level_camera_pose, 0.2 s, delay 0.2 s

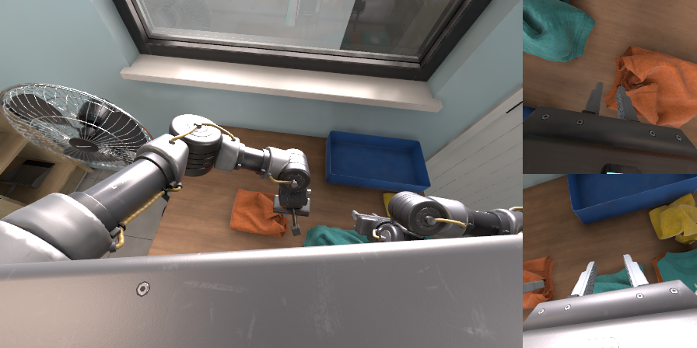R 325 648 202, 10 82 57, 99 -1 -16, 49. L 103 722 232, 10 99 4, -98 9 15, 25. Base. Camera 799, 0 88 48, 100 0 0
R581662301510582557599499484049 L526680308510599504402509515025 B500500500

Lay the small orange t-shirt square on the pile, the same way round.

R581655300 L526673308
